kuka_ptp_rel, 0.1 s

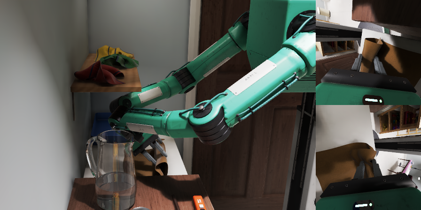R joints 46 16 -61 67 76 -115 -42, 504 -104 60, -67 0 -75, -75 1 67, 25. L joints 54 10 -75 61 87 -105 -37, 504 28 57, -66 -1 -75, 75 1 -66, 37. Torso joints 727. Base. Camera 639 1175 618, -10 -95 -30, -99 10 2

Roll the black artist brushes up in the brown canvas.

R: PTP_REL {A1 0.03, A2 -0.08, A3 0.00, A4 -0.21, A5 -0.08, A6 0.03, A7 -0.13}
R: GRIP(20.8)
L: PTP_REL {A1 0.04, A2 -0.10, A3 0.01, A4 -0.18, A5 -0.02, A6 -0.02, A7 -0.08}
L: GRIP(32.5)
